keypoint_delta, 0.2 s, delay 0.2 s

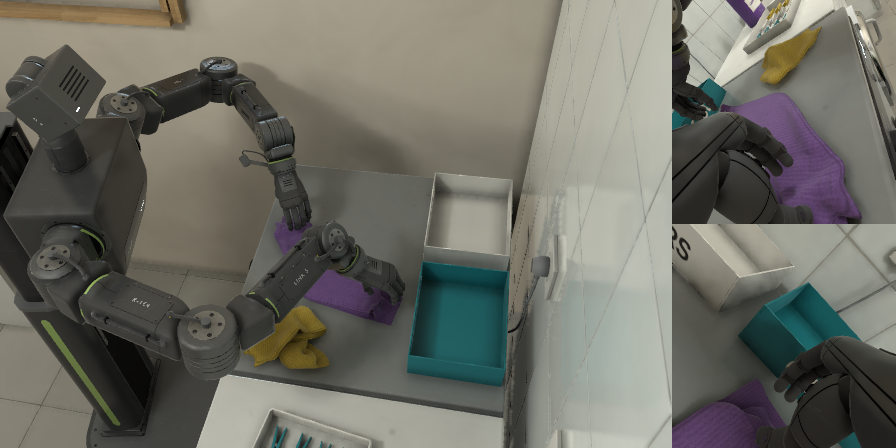R 27 1107 792, 4 100 0, 100 -4 -6, 32, tips 13 17 104, 18 62 105, 3 61 106, -10 62 102, -24 64 92. L -175 1117 1009, 1 100 -4, -32 4 95, 36, tips 12 -15 104, 18 -63 105, 4 -63 105, -10 -64 102, -24 -65 92. Base. Camera 1160, -5 75 66, 100 6 0

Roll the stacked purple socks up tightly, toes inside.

R456483456492500498501501502t500500500i500501500m500502500r500501500l500502500 L497511518498502507506498485t500506500i500493500m500493500r500493500l501495500 B500500500
